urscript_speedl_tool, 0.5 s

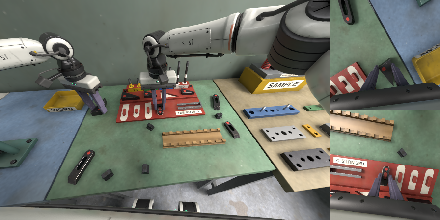R -25 369 355, 0 100 0, -99 0 -11, 25. L -303 369 339, 0 100 0, -96 0 27, 46. Base. Head 3 48. Camera 394, 0 74 67, 100 0 0

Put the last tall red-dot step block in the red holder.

speedl(in_tool([0.000, 0.000, -0.017, 0.00, 0.00, 0.00]), a=5) # right
rq_move(176) # right
speedl(in_tool([0.000, 0.000, -0.018, 0.00, 0.00, 0.00]), a=5) # left
rq_move(183) # left
set_base([0.000, 0.000, 0.000])
set_head([0.00, 0.00])
